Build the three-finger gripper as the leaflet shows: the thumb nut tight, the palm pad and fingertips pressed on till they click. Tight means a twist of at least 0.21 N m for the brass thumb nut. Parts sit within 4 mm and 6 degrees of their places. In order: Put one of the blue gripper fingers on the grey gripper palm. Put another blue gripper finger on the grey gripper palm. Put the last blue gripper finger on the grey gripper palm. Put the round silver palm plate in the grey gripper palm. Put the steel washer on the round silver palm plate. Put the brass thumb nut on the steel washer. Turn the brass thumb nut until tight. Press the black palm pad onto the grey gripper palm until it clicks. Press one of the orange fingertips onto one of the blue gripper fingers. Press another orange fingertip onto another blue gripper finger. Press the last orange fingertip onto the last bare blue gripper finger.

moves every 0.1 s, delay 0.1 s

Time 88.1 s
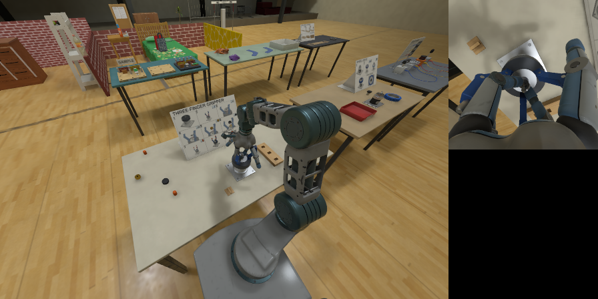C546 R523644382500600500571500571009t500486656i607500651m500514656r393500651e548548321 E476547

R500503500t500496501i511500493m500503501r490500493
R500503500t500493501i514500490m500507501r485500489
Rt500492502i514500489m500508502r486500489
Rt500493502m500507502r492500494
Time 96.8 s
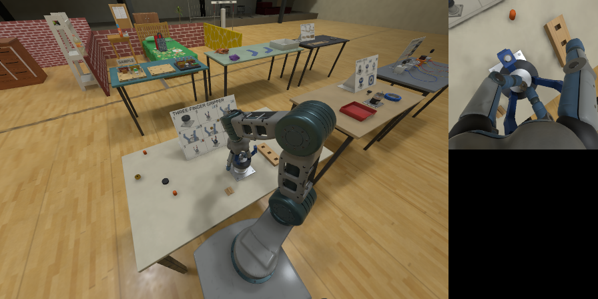C546 R522640381524594524571500429016t500484658i607500651m500519658r393500651e542546315 E476547

R499501498
hold
R499502499
R499502499
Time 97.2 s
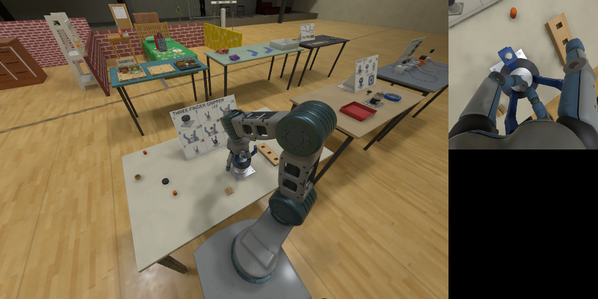C546 R521640380524594524570500429016t500484658i607500651m500519658r393500651e542546315 E476547

hold
R499501500
R500501500
hold
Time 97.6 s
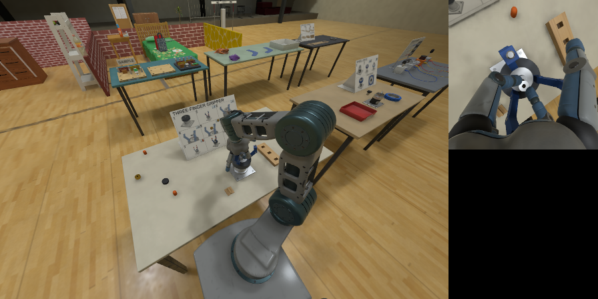C546 R521641380524594524571500429016t500484658i607500651m500519658r393500651e542546315 E476547

hold
R500499500
hold
R500499501503500497500
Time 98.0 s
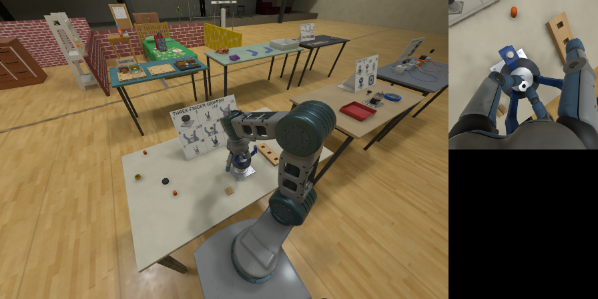C546 R521641380524594524571500429016t500484658i607500651m500519658r393500651e542546315 E476547

R500499501506500495500
R500500501507500495500
R501500502505500496500
R501500502503500497500
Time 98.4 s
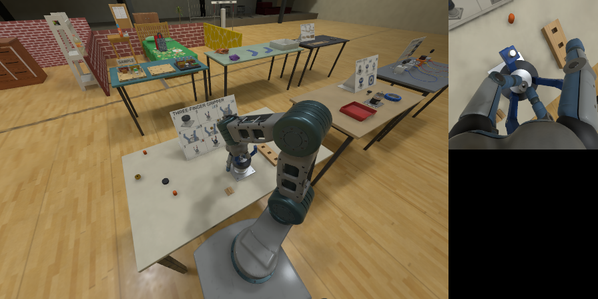C546 R522640381529590531571502429016t500484658i607500651m500519658r393500651e540546315 E476547

R500501501
R500502499
hold
R500501500
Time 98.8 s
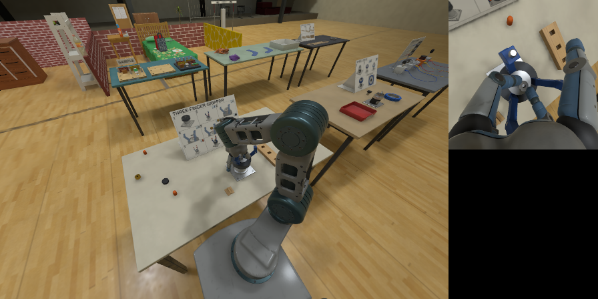C546 R522641381531590532571501429016t500484658i607500651m500519658r393500651e539546315 E476547

hold
hold
Rt500504498m500490496r500500499
hold
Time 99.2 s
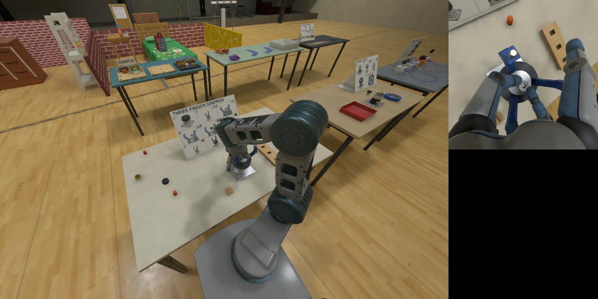C546 R522641381531590532571501429016t500483658i607500651m500518658r393500651e539546315 E476547

R500499500501499499500
R500499500504498496500
R499499499507498494500
R499500498508498493500
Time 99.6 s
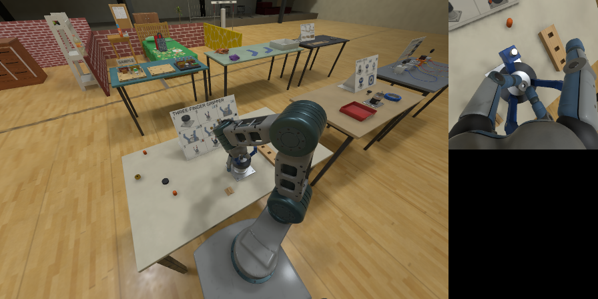C546 R522641381534586538572502431016t500483658i607500651m500518658r393500650e538546315 E476547

R499501498508498493500
R500501499506497494500
R499502500504498496500
hold
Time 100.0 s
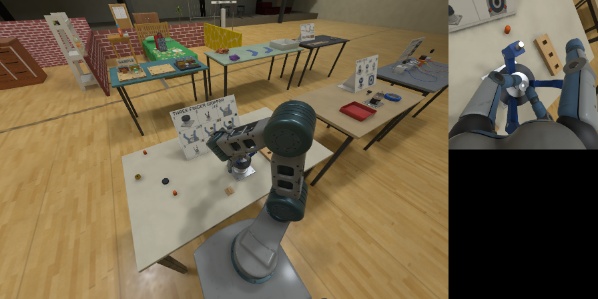C546 R521641381539579546575502433016t500483658i607500651m500518658r393500650e534547315 E476547

R500501500
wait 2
R501500499
hold
R501500499
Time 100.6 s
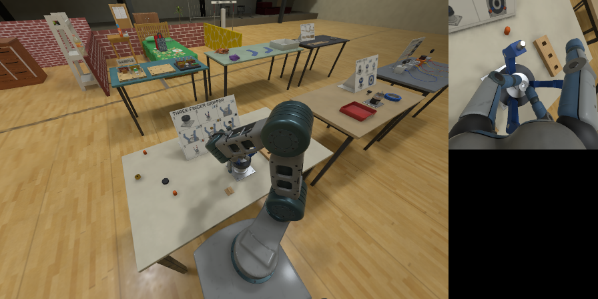C546 R522641381540579547574502433016t500483658i607500651m500518658r393500650e534547315 E476547

hold
R500501500
hold
hold
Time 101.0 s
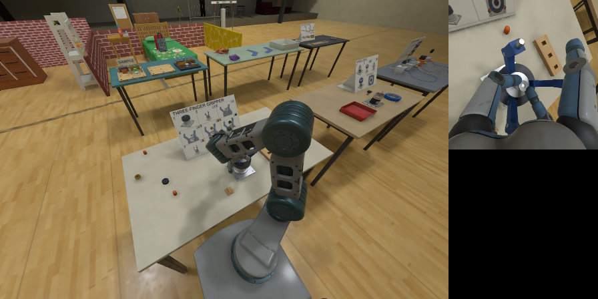C546 R522642381540579547574502433016t500483658i607500651m500518658r393500650e534547315 E476547

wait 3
R500501500
hold
R500501500
R500501500
R500502500
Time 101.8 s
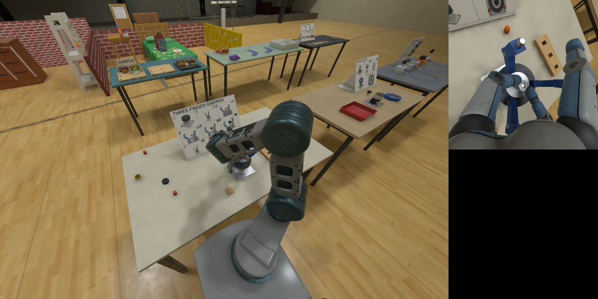C546 R522642381540579547574502433016t500483658i607500651m500518658r393500650e533547315 E476547

R500502500
R500502500
R500502500
hold
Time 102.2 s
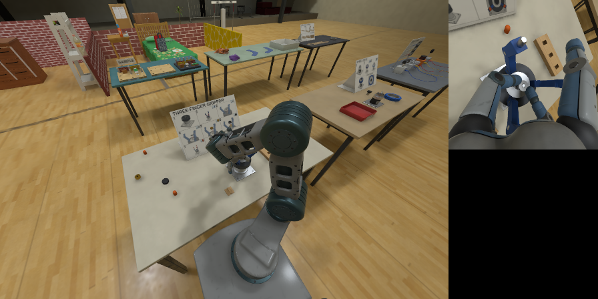C546 R522643381540579547574502433016t500483658i607500651m500518658r393500650e533547316 E476547

hold
hold
R500501500
R500502500
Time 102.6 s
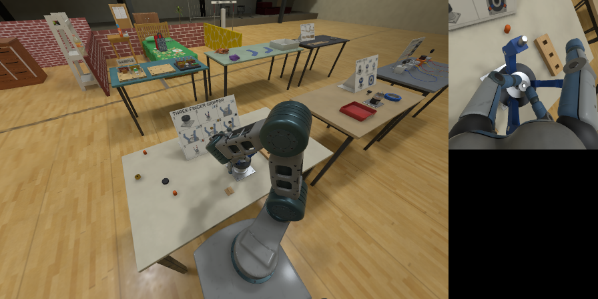C546 R522643381540579547574502433016t500483658i607500651m500518658r393500650e533547316 E476547

R500502500
R500502500
R500502500
R500503500t500504498m500494497
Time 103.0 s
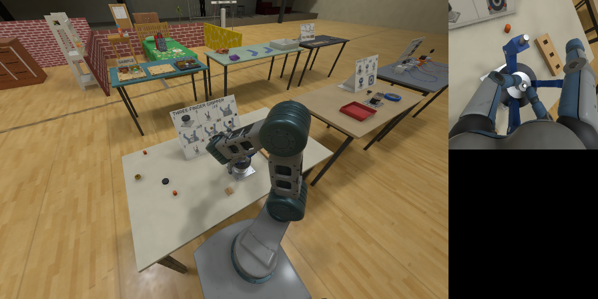C546 R522644381540579547574502433016t500483658i607500651m500518658r393500650e532547316 E476547

Rt500501499m500498499
Rt500499500m500501500
Rt500497500m500503500
Rt500495500m500505500
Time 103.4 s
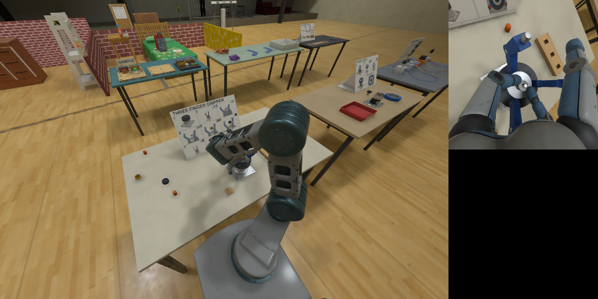C546 R522645381540579547574502433019t500481658i607500651m500519658r393500650e532547316 E476547

Rt500494499i508500494m500505499r492500495
Rt500497500i512500491m500503500r490500494
Ri513500490r490500493
Rt500501500i509500493r491500493
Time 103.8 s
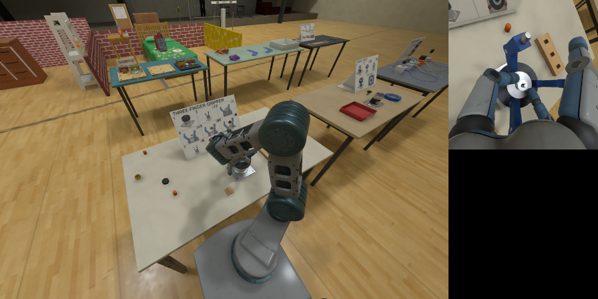C546 R522645381540579547574502433028t500476658i615500645m500523658r386500646e532547316 E476547

Ri506500495r492500494
Ri504500497r494500495
hold
hold
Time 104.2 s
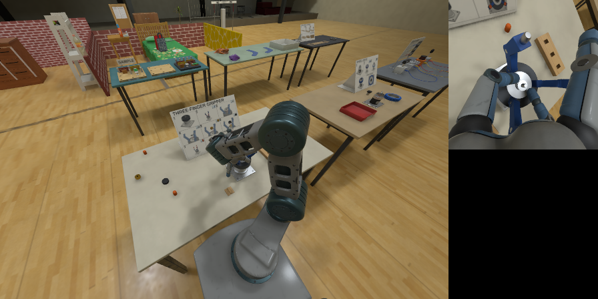C546 R522645381540579547574502433028t500477658i623500639m500524658r377500639e532547316 E476547

R500488500m500499499
R500476500
R501470500
R501470500t500494500m500506500
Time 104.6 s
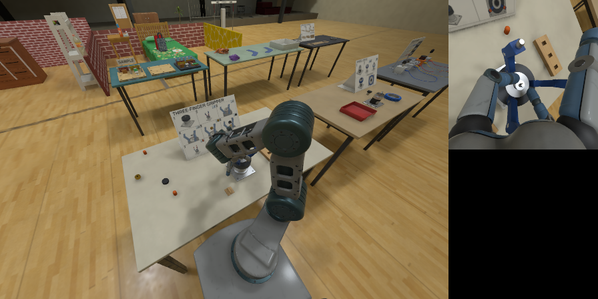C546 R522638381539579547575502433027t500477658i624500638m500523657r376500638e536546314 E476547

R500470500m500507500
R499469500
R499468500499499500500t500498500
R496470500498497503500
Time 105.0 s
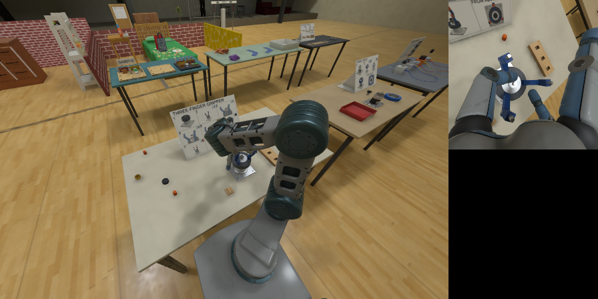C546 R522625380539580547575502434039t500471658i624500638m500529657r376500638e541545312 E476547

R481479498495491511500
R462490497493484518500
R448497495492478520500
R440501493493476520500
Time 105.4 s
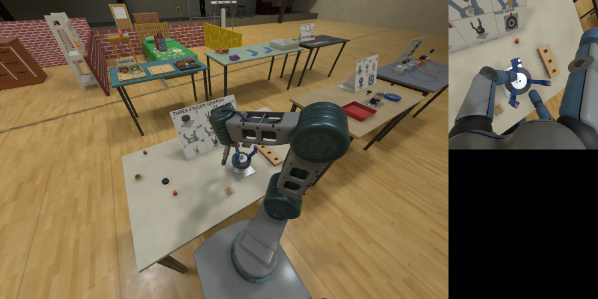C546 R510618380516588545584512447040t500471658i624500638m500530657r376500638e550544307 E476547

R435504493495475519500
R434505493497476517500
R434507492499476514500
R434509492501476511500
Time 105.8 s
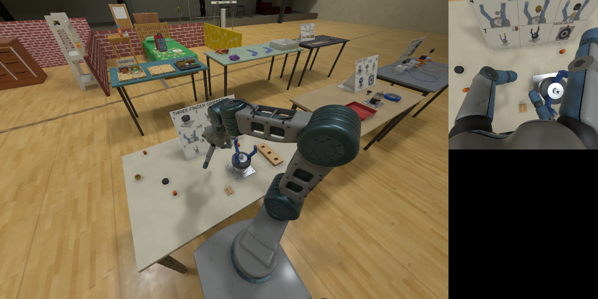C546 R483619377480590538592530476040t500471658i624500638m500530657r376500638e548544308 E476547

R434510492502476508500
R433511493503477505500
R433512493504478502500
R432513492505479498500e456508522
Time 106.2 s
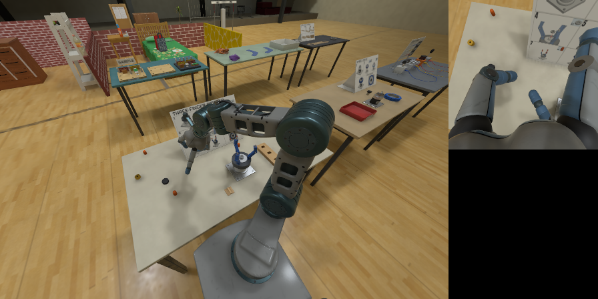C546 R454623374461587531592538509040t500471658i624500638m500530657r376500638e535545317 E476547

R433514492506479494500e448512521
R433515492506480492500e442514519
R432516492505480489500e436517517
R432518492504481487500
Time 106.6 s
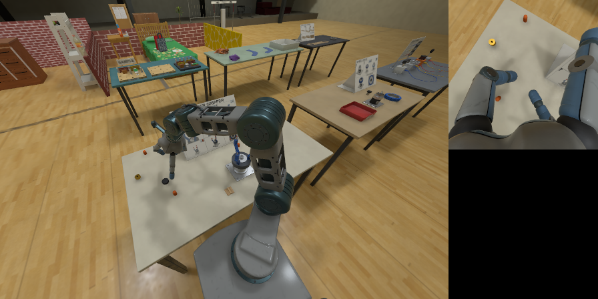C546 R427629371462589526588527538040t500471658i624500638m500530657r376500638e510551325 E476547

R433520492502481486500
R434522493500481485500
R436525494498481484500
R439529494495481483500
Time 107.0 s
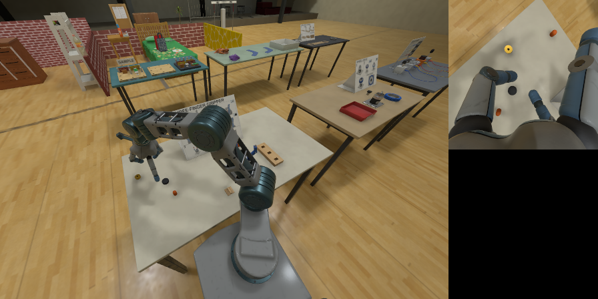C546 R399637367476595518577508563040t500471658i624500638m500530657r376500638e476563331 E476547

R450532495493484484500
R460534497492486486500
R473532499493490490500
R486529500496494494500
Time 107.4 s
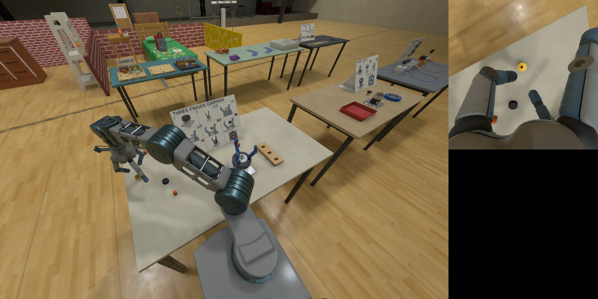C546 R380651365496600503562500579040t500471658i624500638m500530657r376500638e447584334 E476547

R496520501498497498500
R499508501
hold
hold
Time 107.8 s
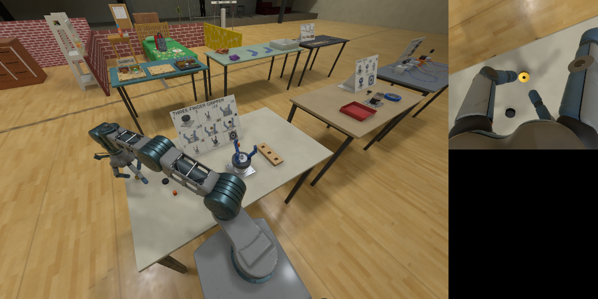C546 R378658365500600500558500581040t500471658i624500638m500530657r376500638e443589335 E476547

R500500500
R501502501
R502509502
R503516502
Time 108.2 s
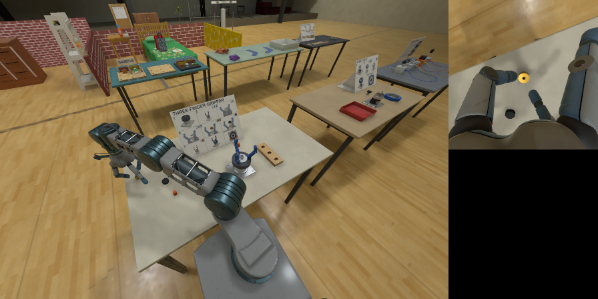C546 R378659365500600500558500581040t500471658i624500638m500530657r376500638e444589335 E476547

R503520502
R501520501
R500516500
R500511500
